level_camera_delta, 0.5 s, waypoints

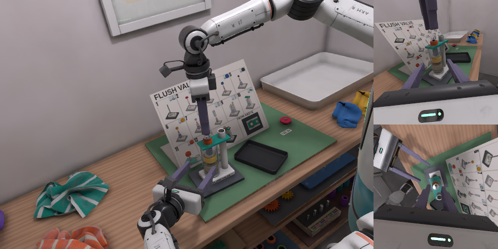R -13 446 655, 0 100 0, 1 0 100, 36. L -46 554 588, 41 21 89, 91 0 -42, 75. Base. Camera 682, -9 55 83, 99 15 0

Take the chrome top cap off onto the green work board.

R500519500500506500500 L508503517 B500500500
